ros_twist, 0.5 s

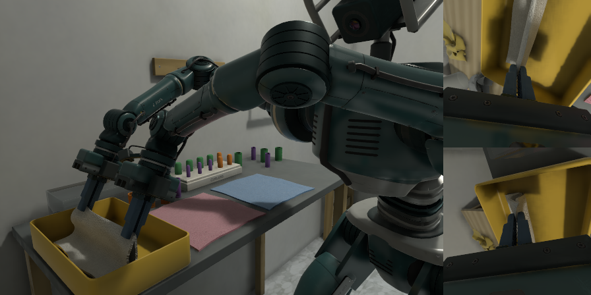R 611 -259 85, 45 19 -87, -79 -37 -49, 4. L 529 -84 85, 44 21 -87, -80 -36 -49, 4. Base. Camera 561 457 345, -37 -91 -20, -93 38 -2

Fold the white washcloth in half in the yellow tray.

right_twist: {linear: {x: -0.035, y: -0.017, z: -0.049}, angular: {x: -0.08, y: 0.18, z: 0.00}}
right_gripper: {position: 0.000}
left_twist: {linear: {x: -0.036, y: -0.017, z: -0.049}, angular: {x: -0.08, y: 0.19, z: 0.00}}
left_gripper: {position: 0.000}
cmd_vel: {linear: {x: 0.000, y: 0.000}, angular: {z: 0.000}}
